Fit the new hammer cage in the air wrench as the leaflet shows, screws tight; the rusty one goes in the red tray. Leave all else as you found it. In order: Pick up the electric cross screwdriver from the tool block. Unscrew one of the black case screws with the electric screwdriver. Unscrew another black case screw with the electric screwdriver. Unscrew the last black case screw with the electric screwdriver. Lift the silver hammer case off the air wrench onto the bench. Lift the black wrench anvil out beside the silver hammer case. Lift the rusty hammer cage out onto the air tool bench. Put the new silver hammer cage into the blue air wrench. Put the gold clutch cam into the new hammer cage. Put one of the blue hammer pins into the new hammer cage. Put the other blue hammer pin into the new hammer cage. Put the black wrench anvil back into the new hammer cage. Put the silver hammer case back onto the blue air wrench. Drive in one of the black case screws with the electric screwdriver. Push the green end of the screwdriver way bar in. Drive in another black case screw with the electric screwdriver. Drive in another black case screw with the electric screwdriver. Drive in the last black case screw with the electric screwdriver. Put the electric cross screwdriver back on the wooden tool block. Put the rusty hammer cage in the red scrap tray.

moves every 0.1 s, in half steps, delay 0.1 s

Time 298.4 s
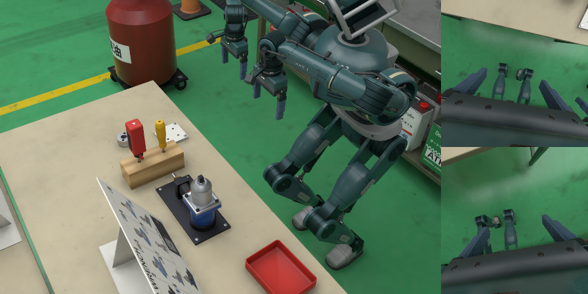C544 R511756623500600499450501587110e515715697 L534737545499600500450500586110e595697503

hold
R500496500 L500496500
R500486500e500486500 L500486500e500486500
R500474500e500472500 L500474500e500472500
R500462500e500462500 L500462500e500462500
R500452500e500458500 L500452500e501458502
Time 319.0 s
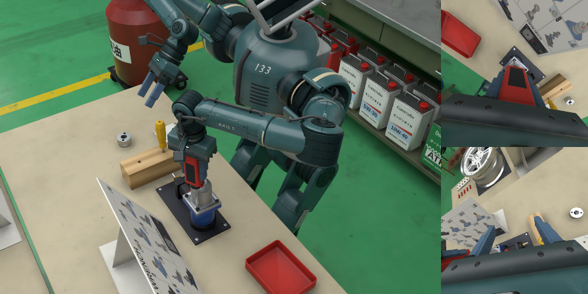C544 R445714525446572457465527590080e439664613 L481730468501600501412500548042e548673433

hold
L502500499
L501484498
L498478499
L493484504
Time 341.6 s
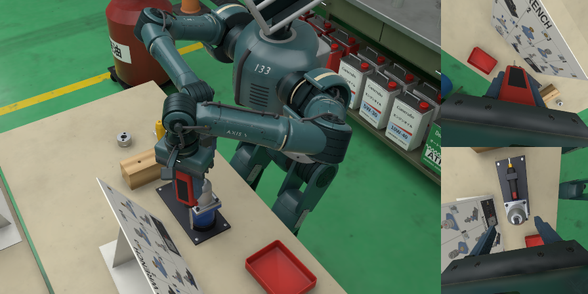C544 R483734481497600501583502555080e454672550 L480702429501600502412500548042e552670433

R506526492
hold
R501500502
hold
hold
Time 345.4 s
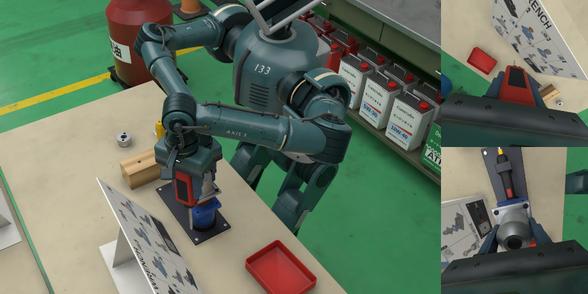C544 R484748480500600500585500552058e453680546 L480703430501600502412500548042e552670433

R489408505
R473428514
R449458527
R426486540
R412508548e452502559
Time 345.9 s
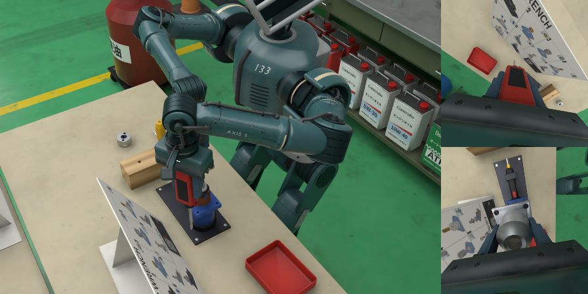C544 R478728483500600500585500552058e451672553 L480703429501600502412500548042e552670433

R412524548e455508561
R414534548
R418540546
R418544546
R418546546
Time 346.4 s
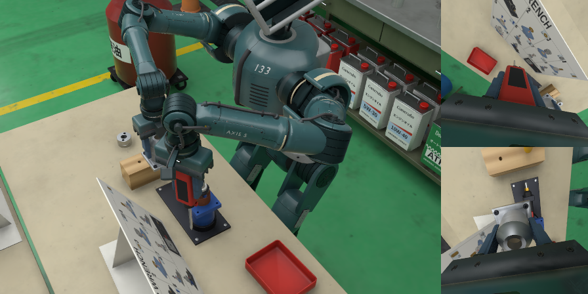C544 R455735496500600500585500552058e439675569 L480703430501600502412500548042e552670433

R417546544
R419544544
R420544546
R420546546
R417546544
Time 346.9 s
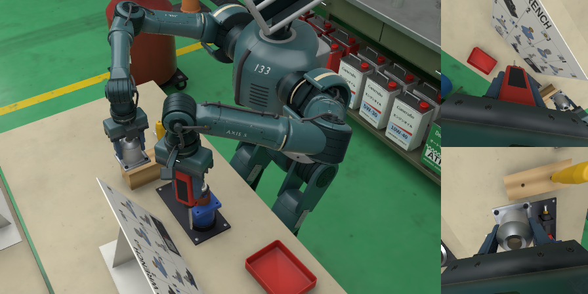C544 R432748508500600500585500552058e431684582 L480703430501600502412500548042e552670433

R418544546e489522534
R420544546
R419546544
R426556540
R437570535
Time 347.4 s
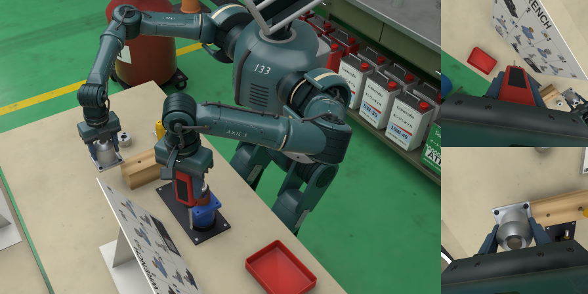C544 R409761521500600500585500552058e428692591 L480703430501600502412500548042e552670433

R452580528
R462582521
R477568513
R490548507
R497530503
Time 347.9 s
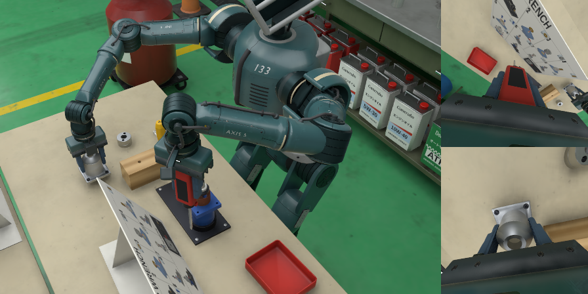C544 R397781528500600500585500552058e427704592 L480703430501600502412500548042e552670433

R500520500
R502514499
hold
L500498500
hold
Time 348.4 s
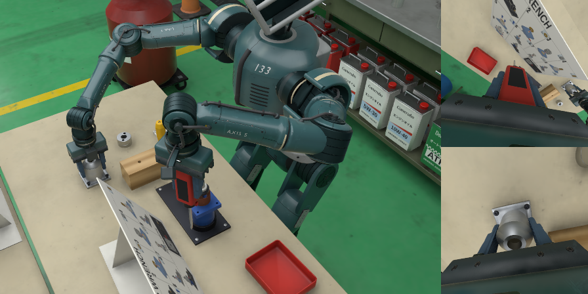C544 R396786528499600500585501552058e427706591 L480703430501600502412500548042e552670433

hold
R500498500500500500500
hold
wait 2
R500500500500500500511
hold
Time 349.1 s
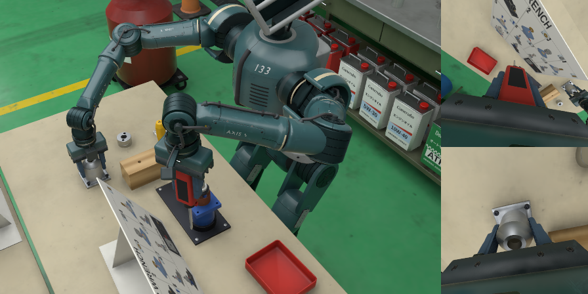C544 R396786528499600500585501552058e427706591 L480703430501600502412500548042e552670433

hold
hold
hold
R502482501
R502456501
R502430499
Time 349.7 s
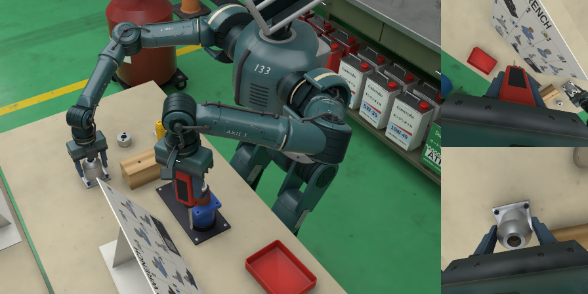C544 R396783528499600500585501552069e427706592 L480703430501600502412500548042e552670433

R502410499502500499469
R518414491
R540430478
R563450467
R579462457
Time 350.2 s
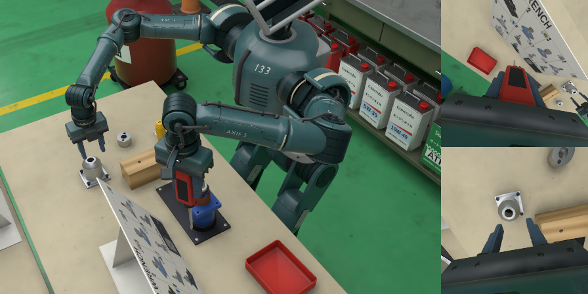C544 R402763525499600500585500552044e427695594 L480703430501600502412500548042e552670433

R586470452e507474473
R586472452e510470468
R587474454499500498500
R589474454
R586472452
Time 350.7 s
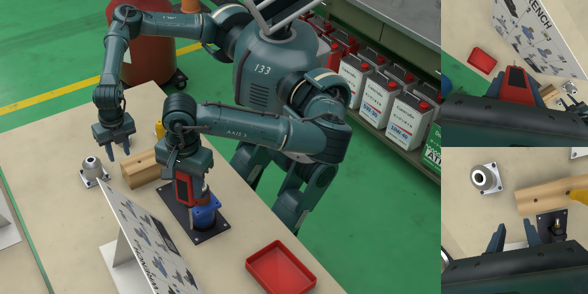C544 R426755512500600500585500552038e429688586 L480703430501600502412500548042e552670433

R586472452
R587472454
R587472454498500501500
R586472452
R589472454
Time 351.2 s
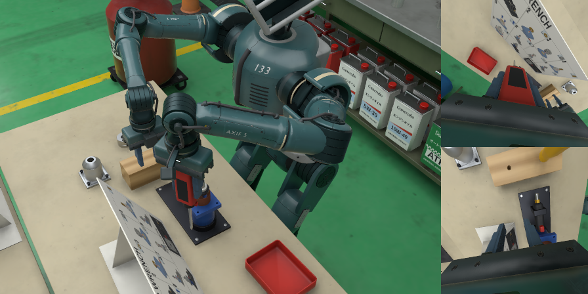C544 R450747499500600500585500552038e434683573 L480703430501600502412500548042e552670433

R586472452e537478441
R586472452e543478440
R586476452
R587482454
R576490460
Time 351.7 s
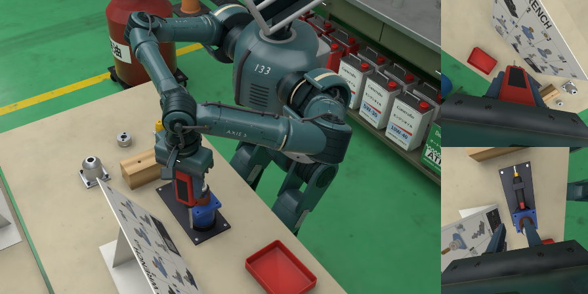C544 R473740486500600500585500552038e445678556 L480703430501600502412500548042e552670433

R560498468
R536500481
R515500494
hold
hold
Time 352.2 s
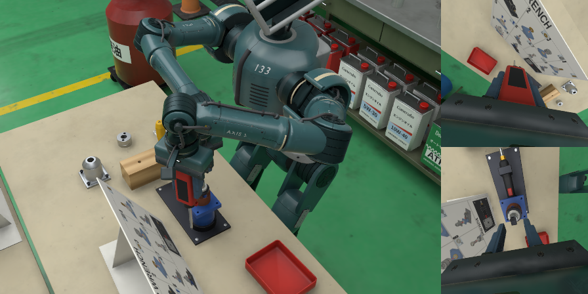C544 R485740480500600500585500552038e453678547 L480703430501600502412500548042e552670433

R498524501
R500548500
R500554500
R500546500
R500528500
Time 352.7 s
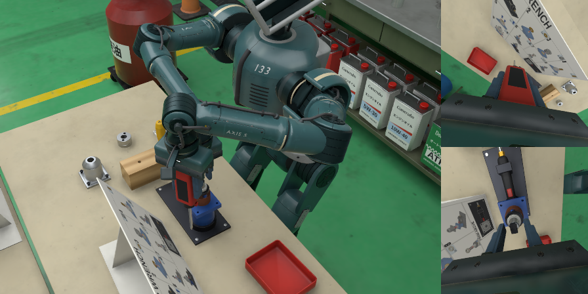C544 R484749480500600500585500552038e452682546 L480703430501600502412500548042e552670433

R500510500
hold
R500500500500500500469
hold
hold
hold
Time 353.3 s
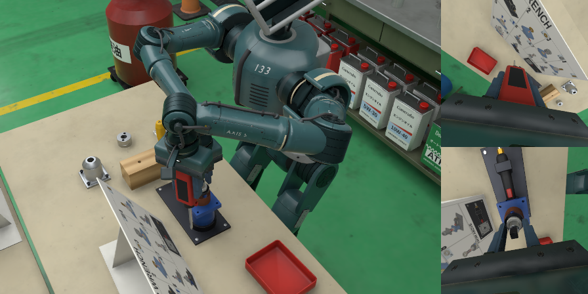C544 R484752480500600500585500552028e452684546 L480703430501600502412500548042e552670433

hold
hold
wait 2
R500480500
R495464504
R477464513
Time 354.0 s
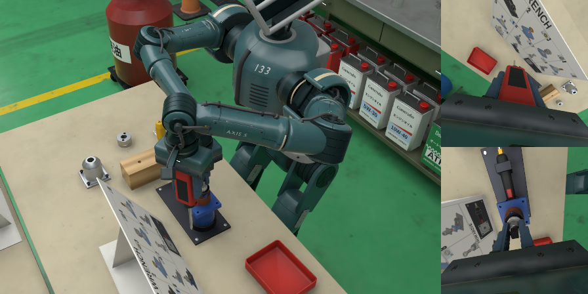C544 R484750480500600500585500552019e452683546 L480703429501600502412500548042e552670433

R457476523
R435492535
R419508544
R414516548
R412518548e459506562
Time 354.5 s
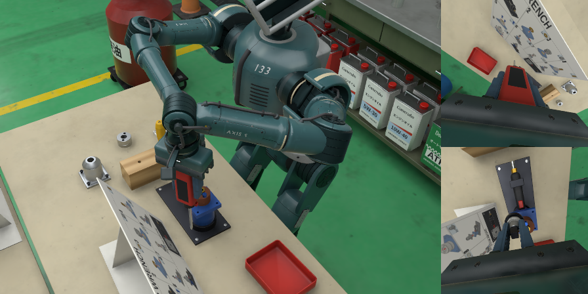C544 R471746487500600500585500552019e444681556 L480703430501600502412500548042e552670433

R412518548e464506562
R412518548e468508561
R412518550
R412518550
R412516548
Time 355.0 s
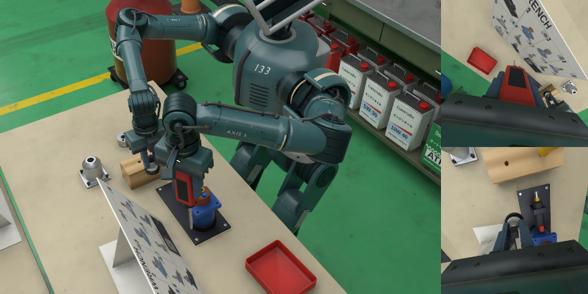C544 R446751500500600500585500552019e434684573 L480703430501600502412500548042e552670433

R412516548
R412518548
R412518548
R410518549
R412516548
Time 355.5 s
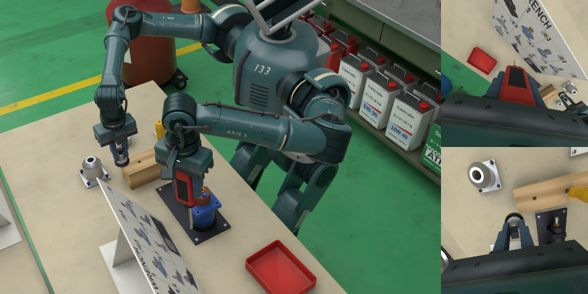C544 R422756514500600500585500552019e429689587 L480703430501600502412500548042e552670433

R414518548
R416516547
R428514539
R448508527e500502506
R473504514
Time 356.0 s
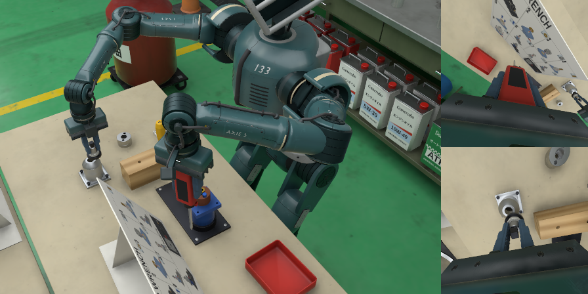C544 R399761526500600500585500552019e427694595 L480703430501600502412500548042e552670433

R493498504
hold
hold
R502516499
R504534499
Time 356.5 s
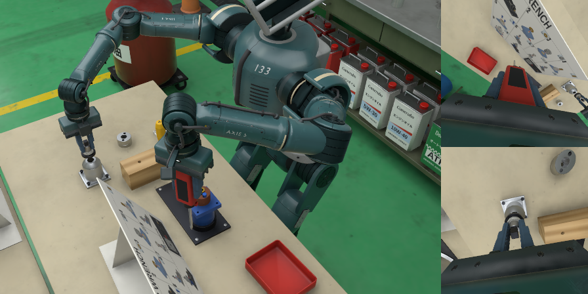C544 R396762528500600499585501552019e427694595 L480703430501600502412500548042e552670433

R504534499
R502522499
R500510500500500500500
hold
hold
R500504500502500499511
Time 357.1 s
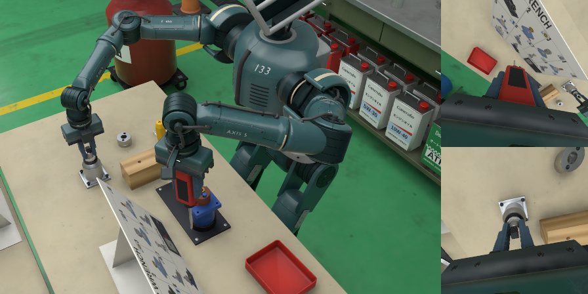C544 R396768528500600500585500552019e427697594 L480702430501600502412500548042e552670433

hold
R501502502500500500500
hold
R500494500
R499470498
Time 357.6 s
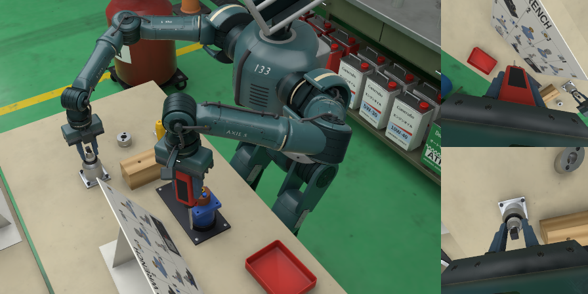C544 R396769528500600500585500552030e427697594 L480703430501600502412500548042e552670433

R499440498500500500538
R507422496
R520424490
R543448477
R568476462
